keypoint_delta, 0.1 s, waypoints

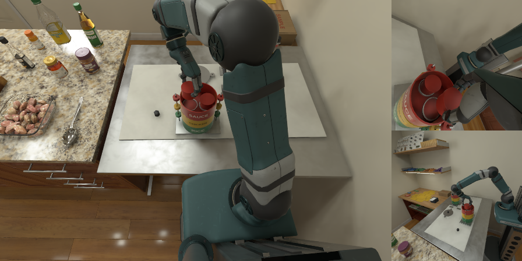R -21 506 445, -7 100 -7, 57 -2 -82, 53, tips 15 11 124, 24 79 125, 6 80 126. Base. Head -4 62. Camera 764, 0 88 47, 100 0 0

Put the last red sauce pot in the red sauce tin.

R501520500506499488490501512t500513499i499493499m500493499 B500500500 E504496
